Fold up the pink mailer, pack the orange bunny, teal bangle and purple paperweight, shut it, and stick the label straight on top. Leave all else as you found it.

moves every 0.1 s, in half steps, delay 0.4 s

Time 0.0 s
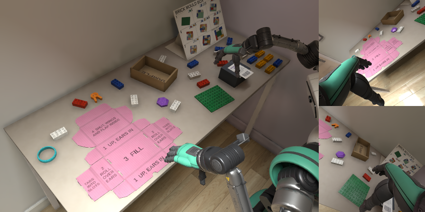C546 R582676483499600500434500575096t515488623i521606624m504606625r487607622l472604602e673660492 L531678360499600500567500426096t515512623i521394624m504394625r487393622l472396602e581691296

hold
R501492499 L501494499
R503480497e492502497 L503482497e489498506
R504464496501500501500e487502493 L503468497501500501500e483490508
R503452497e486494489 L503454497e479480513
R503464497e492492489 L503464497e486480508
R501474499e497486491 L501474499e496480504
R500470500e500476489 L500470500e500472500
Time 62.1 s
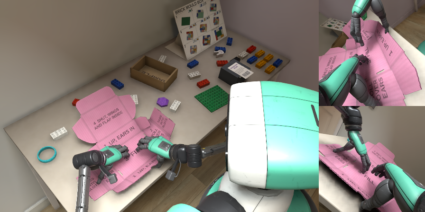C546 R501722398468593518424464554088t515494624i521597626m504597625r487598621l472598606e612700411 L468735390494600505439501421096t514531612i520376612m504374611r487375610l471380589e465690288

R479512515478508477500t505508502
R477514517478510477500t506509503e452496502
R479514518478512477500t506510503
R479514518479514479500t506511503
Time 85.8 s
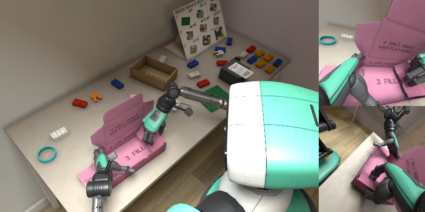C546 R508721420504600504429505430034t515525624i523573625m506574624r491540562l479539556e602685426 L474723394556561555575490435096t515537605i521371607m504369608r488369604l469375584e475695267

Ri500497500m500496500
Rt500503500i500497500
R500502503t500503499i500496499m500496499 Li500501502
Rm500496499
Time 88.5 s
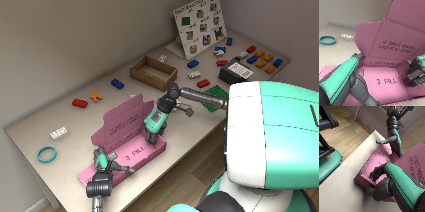C546 R509723421505600505430507429016t516535623i523566625m506566625r490542559l478540554e603685426 L474723394556561555575490435096t515536606i521371607m504369608r488369604l469375584e475696267

Rt502523490m498484493r500500499 Li500502502
R500506506i498484495r500500498l500500499
R501514504t501519492i498486495m499486494
R501522504t501516494i499488496m500488495r500501498l500501499 Li500502502
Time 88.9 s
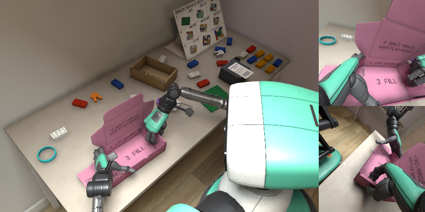C546 R509723422504600505430507429015t516535623i524566625m507566625r490542559l478540553e603685426 L474723394556561555575490435096t515536606i521370607m504369608r488369604l469375584e475696267

R503530506t501514495i499490497m500490496
R503538506t501513496i499491498m500491497
R506544506i499493498m499492498l501500499 Li502503502
R506546506t501513496 Lt487494502
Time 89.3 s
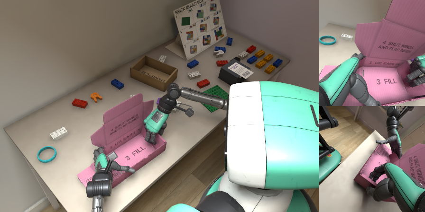C546 R509724422504600505430506429015t515535623i523565625m506565624r490543557l478541552e603686426 L474723394556561555575490435096t515536606i520370607m504369608r488369604l469375584e475696267

R507544507t501513496i499494499m499493499 Li503504502
Rt501513496
Rt501513496i499495500m500494499
Li503503503
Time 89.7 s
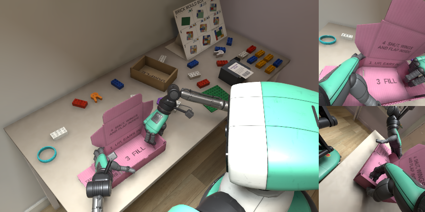C546 R509725421502600504430505429016t515533623i524564624m506564624r490543556l478542551e603686426 L474723394557561555575489435096t516536606i519369606m504369608r488369604l469375584e475695267

R507532507t502523491i499490498m500489496r500500501l500500501 Lt486493503i504503503
R506522509500500494500t504531486i498485496m499484494
R504512507499500496500t504532485i498484495m499484493
R501502507r499500499
R501500507500500500500l500500499
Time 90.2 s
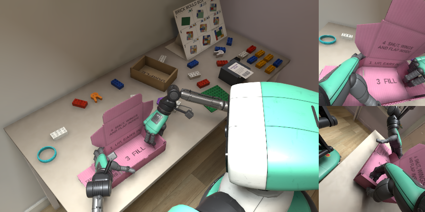C546 R509725421502600504430505429017t515532623i523564624m506564624r490543556l478542551e603686426 L474723394557561555575489435096t516537606i520370607m504369608r488369604l469375584e475696267

R501500507497500503500m500483493
R501500507496500504500
R500500506496500504500
R500498506496500507500 Li502503502
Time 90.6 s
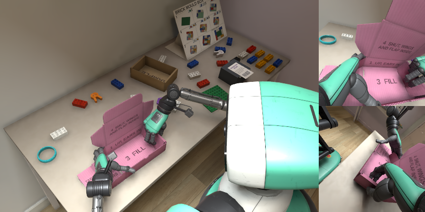C546 R509725422504600503430505429015t516534623i523564624m505564625r490543556l478542551e603686426 L474723394556561555575489435096t515537606i521370607m504369608r488369604l469375584e475696267

R499498504496500507500t504530486i498484495m500485494 Lt486493503
R497498503494500506500
R497496503493500507500t504530485i498486495 Li501503501
R497496503m500488494
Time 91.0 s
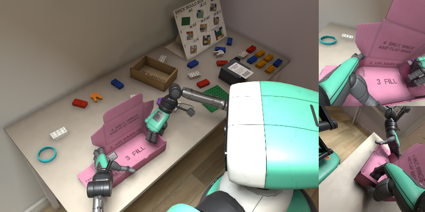C546 R510725422500600500430500429008t516537622i523561624m505560624r489543556l478542551e604687426 L474723394556561556576490435096t515537606i522370607m504369608r488369604l469375584e475696267

Ri497486495
Ll500501502
Li501502502
Lt485493503i501501502l500501501
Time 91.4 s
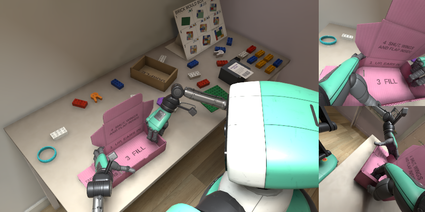C546 R510724422495600496430494429004t516539622i524558624m506557624r489543556l478542551e606687425 L474723394556561556576490435096t515537606i522371607m504369608r488369604l469375584e475696267

Ll500499499
hold
Ll500498498
Ll500499498
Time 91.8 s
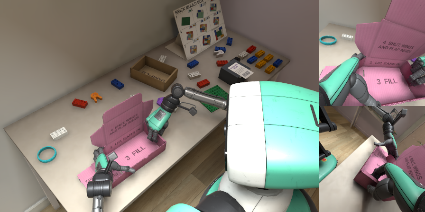C546 R510724422495600496430494429004t516539622i522558624m507557624r489543556l478542551e606687425 L474723394556561556576490435096t515537606i522371607m504369608r488369604l469376584e475696267

hold
Ll500499499
Ll500500501
Li501502502
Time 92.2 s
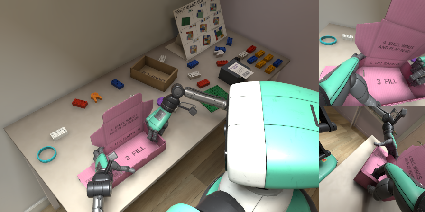C546 R510724422495600496430494429004t516539622i522558624m507557624r489543556l478542551e606687425 L474723394556561556576490435096t515536606i521370607m504369608r488369604l469375583e475696267

R497502500503500494500t502525489i499489495m498491496 Lt485493502
R496506499510500487500t501521491i499491496m498493497
R494508500514502486500t501517493i499492497m499494497e484488510 Li500503502
R496512499511500489500t501515494i499493498m500495498
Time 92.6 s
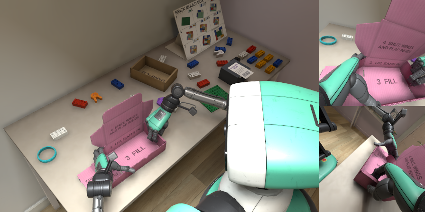C546 R510724423495600496430494429004t516539622i522558624m507557624r489543556l478542551e606687425 L474723394556561556576490435096t515536606i521370607m504369608r488369604l469374583e475696267

R497518500t501514495i499494498m500496498
R499524501501500496500t501513495i500495498m500497499
R500530503m500498499 Li502503501
R501538501t501512496i499496499m500496498 Lt486492503i503503501
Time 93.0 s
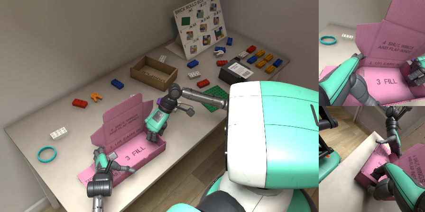C546 R509725422502600503430504429004t516538623i523558624m506557624r489543556l478542551e604686426 L474723394556561556576490435096t515537606i520370607m504369608r488369604l469375583e475696267

R501540501 Ll501500500
Ri499497499m500497499 Li504502502
Rt500512496 Lt486493503
Li504502502
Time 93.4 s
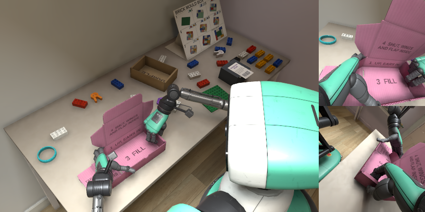C546 R509726423503600505430506429005t516538623i524558624m506557623r489543555l478542550e603686426 L474723394556561555575489435096t515537606i519370607m504369608r488369604l469375584e475696267

hold
Li504503502
Lt486494502
hold
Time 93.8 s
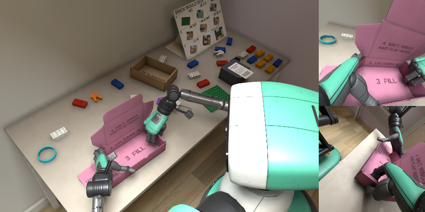C546 R509727423503600506430506429005t517536623i523557624m506556623r489543554l477542550e603686426 L474723394557561555575489435096t515536606i520370607m504369608r488369604l469375583e475696267

Rt501517494i499495499m499496499r500500502l501500501 L494514503504502504500i504502502
R500530503t502528487i498490496m499491495r500500503 L475506494496508496500l500500499
R499528501t503532484i498487495m499489494 L455498480490514490500i504502502
Rt503532484m499488494r500500502 L451496456489520494500t488496501i501501501
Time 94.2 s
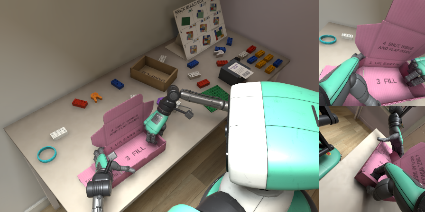C546 R509727423503600506430506429005t517536623i523557623m506556623r489543554l477542550e603686426 L474723394557561555575489435096t515536607i520371607m504369608r488369604l469375583e475696267

R499528501 L462494439493526501500t495499500i498498499l500501501
L495494441491526508500t506503499i497498498
L524498456490522513500t512505498
L541500479489520514500t512505498i498500499l500500501
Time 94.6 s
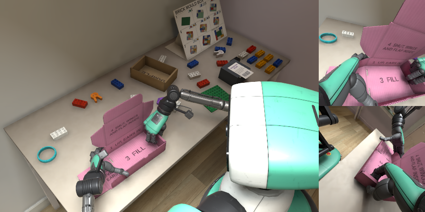C546 R509727423503600506430506429004t517537623i523556623m506555622r490543554l478542551e603686426 L469722390563561548570480432096t504531608i525373609m504370608r488369604l469375583e471692267

L545502500487520515500t508503499
L541500524489520517500i499503502
L527500530490518515500l500499499
L486496500494512508500i500503503
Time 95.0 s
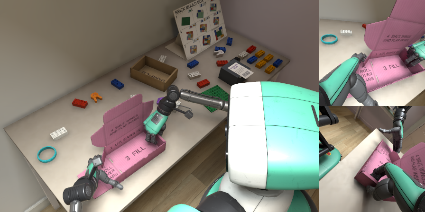C546 R509727422503600506430506429003t517537623i523556623m505554622r490543554l478542551e603686426 L472721378565570530558480421096t511535607i522368605m504370608r488369604l469376584e467683260

L452492466i501502502
L445486456501502501500
L459482464501504504500i501499500
L471480470501510513500i501499499
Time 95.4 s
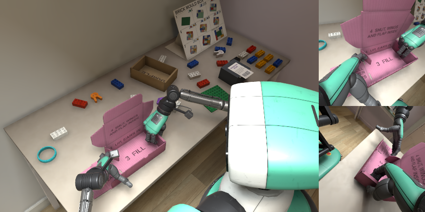C546 R509727422503600506430506429003t517537623i523556623m505554622r490543554l478542551e603686426 L478721381561577518551480416096t515536607i520370607m504370608r488369604l469375584e466685266

L479478473504516521500
L486478477505518526500
L492482483505516523500
L494490491503510514500
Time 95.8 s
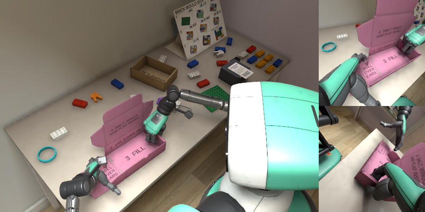C546 R509727422503600506430506429003t517537623i523556623m505554622r490543554l478542551e603686426 L468717371557580516548483414096t515536607i521371608m504370608r488369604l469375583e464677258

L496498499
hold
hold
hold
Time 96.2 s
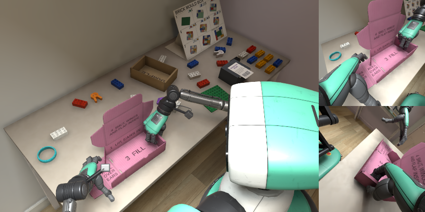C546 R509727422503600506430506429003t517537623i523556623m505554622r490543554l478542551e603686426 L466713366545588514541494409096t515536607i521371607m504370608r488369604l469375583e464671254

hold
L496502504
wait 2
L496504504
Li499501501m500502501
Lt500495505i497506507m500524507r499510506l500502503
Lt502488511i496514513m500562500r499549510l501520516
Lt500481514i495520514m501575480r501583485l506562518
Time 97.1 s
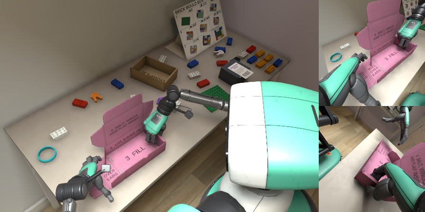C546 R509727422503600506430506429003t517537623i523556623m505554622r490543554l478542551e603686426 L466713366545588514541493409096t515536607i521371607m504370608r488369604l469375583e463671254

Lt499481512i496519511m502560465r503577461l509582488
Lt501487507m502530465r503543453l508564460
Lt500493503m501511480r501512472l504528461
Lr501502490l501504482
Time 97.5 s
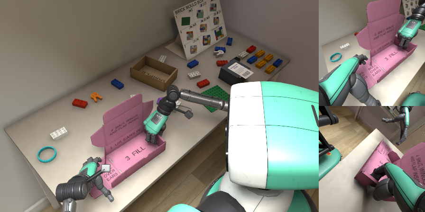C546 R509727422503600506430506429003t517537623i523556623m505554622r490543554l478542551e603686426 L465713366545588514541493409096t515532611i519375613m504395615r487383611l469379588e464671254

Lr500500498
Lr500500498l501500498
hold
hold
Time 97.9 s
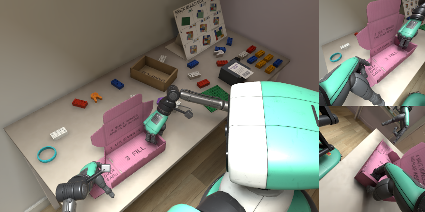C546 R509727422503600506430506429003t517537623i523556623m505554622r490543554l478542551e603686426 L465713366545588514541493409073t516513623i515394623m506456577r490459569l478461566e463671254

Ll500500498
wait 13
L498496518501504510500t500498501i500502501
L501492535504510521500i500505502
L504490541507512527500i500507502
L505490537508512526500t500493502i500513503m500500498r500500499l500499498
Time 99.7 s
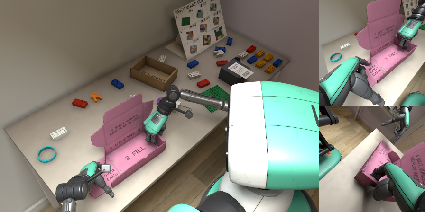C546 R509727422503600506430506429003t517537623i523556623m505554622r490543554l478542551e603686426 L465713366545588514541493409072t515512623i515394623m506457575r490460566l479461560e463671254

L508490531507512524500t500494501i500502501m500500499r500499500l500500499
L511490528507512521500t500492502i500505501l500500499
L510492524507512518500t500482503i501515502m500500498r500500498l501500498
L510494521507512518500t500499499i500502499m500500501r500500501l501500501e496500510
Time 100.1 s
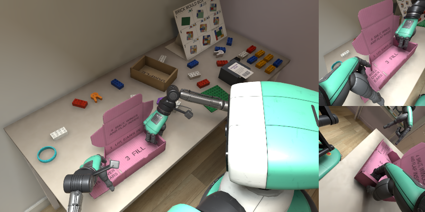C546 R509727422503600506430506429003t517537623i523556624m505554622r490543554l478542551e602686426 L466711373530594515534504406065t515509624i515402626m506457574r490460566l479461560e463675259

L511494517508512517500
L511496511510514516500t500505497
L513498507508514514500i500500499
L510498504508514514500t500496500i500504499
